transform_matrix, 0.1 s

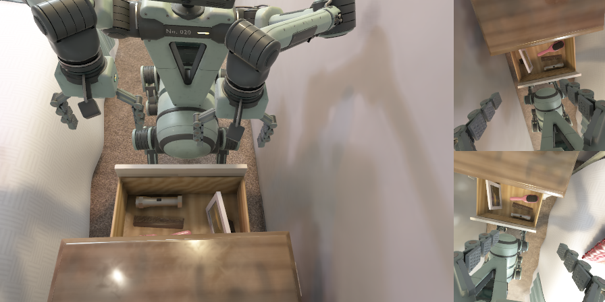R 531 -163 943, 0 0 -100, 0 -100 0, 116. L 571 89 943, 0 0 -100, 0 -100 0, 116. Camera 908 0 1445, -53 13 -84, 7 99 12
right matrix: 1.000 -0.001 0.000 0.531 -0.001 -1.000 0.000 -0.163 0.000 0.000 -1.000 0.943; gripper: 0.116
left matrix: 1.000 0.000 0.000 0.571 0.000 -1.000 0.000 0.089 0.000 0.000 -1.000 0.943; gripper: 0.116

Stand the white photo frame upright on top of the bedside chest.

stay
